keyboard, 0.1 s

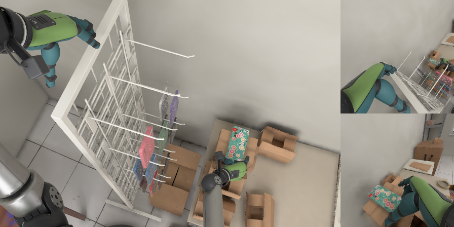R 271 1230 354, 6 74 68, 100 -1 -7, 67, tips 15 -9 124, 15 103 125, 6 43 74, -10 40 66, -22 39 60. L -185 516 339, 0 100 0, -62 0 -78, 96, tips 15 12 123, 21 -106 124, 4 -106 125, -13 -107 122, -28 -104 102. Camera 1551, 1 91 41, 100 -1 0

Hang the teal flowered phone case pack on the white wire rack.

R> f2 w1 x1
